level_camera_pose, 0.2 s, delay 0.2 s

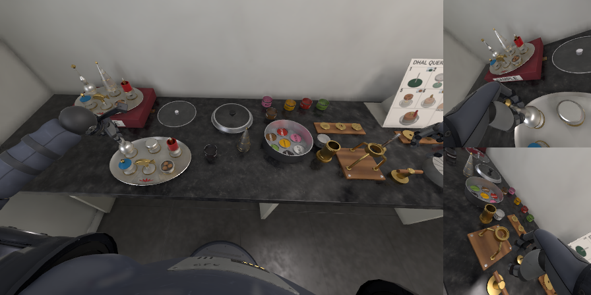R 651 429 305, 0 100 0, -46 0 89, 26, tips 15 26 125, 24 68 125, 6 67 126, -10 40 66, -21 39 59. L -399 485 403, 3 100 5, 56 2 -83, 10, tips 15 -32 125, 24 -56 126, 6 -58 126, -10 -42 56, -22 -42 51. Base. Head 8 54. Camera 603, 0 81 59, 100 0 0
R663607326500600500454500589026t500500500i500500500m500500500r500500500l500500500 L400621351503600505556502417010t500500500i500500500m500500500r500500500l500500500 B500500500 E500500

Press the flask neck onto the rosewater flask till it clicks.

Rt500499500 L400626351504600504556502417000t504482494i498510496m500510495l501501501
